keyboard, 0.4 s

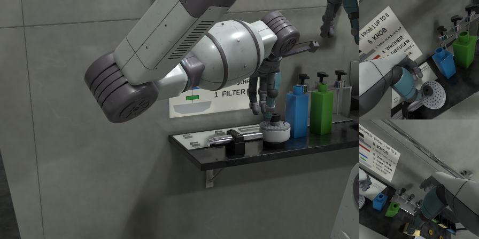R 439 259 1634, 0 100 0, -38 0 92, 119, tips 21 -14 152, 30 130 154, 6 130 155. L 216 440 1535, 0 100 0, 27 0 -96, 40, tips 16 -23 154, 34 -84 154, 9 -84 154. Camera 532, -1 29 96, 100 2 0

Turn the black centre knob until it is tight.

R> w1 L> d38 w4 x13 thumb 3 -4 -1
